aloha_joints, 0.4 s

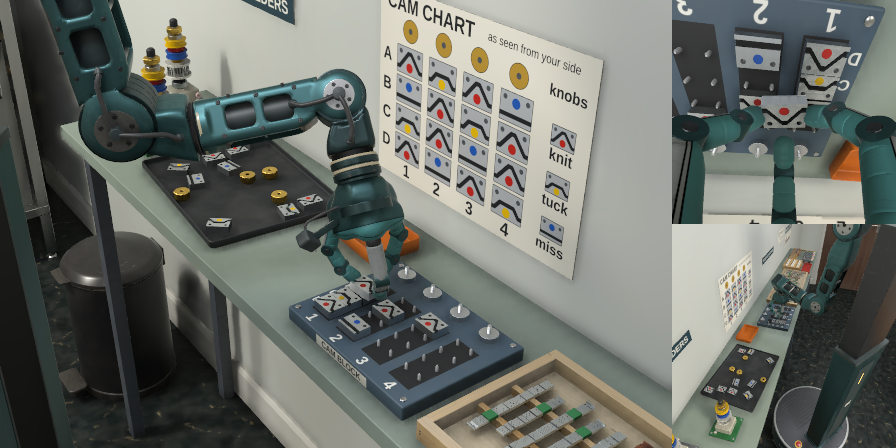R joints -10 2 97 -33 -88 -94, 435 19 72, 12 15 -98, -26 96 11, 28, tips 0 -27 151, 24 14 152, -11 6 146. Torso joints 824. Base. Camera 462 -976 729, -7 86 -50, 100 7 -1
[-0.172, 0.040, 1.695, -0.573, -1.535, -1.638, 0.19, 0.000, -0.027, 0.151, 0.024, 0.014, 0.152, -0.011, 0.006, 0.146, 0.824, 0.000, 0.000, 0.000]

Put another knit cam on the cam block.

[-0.099, 0.029, 1.643, -0.586, -1.458, -1.531, 0.09, 0.000, -0.017, 0.147, 0.010, 0.006, 0.146, -0.010, 0.006, 0.146, 0.824, 0.000, 0.000, 0.000]
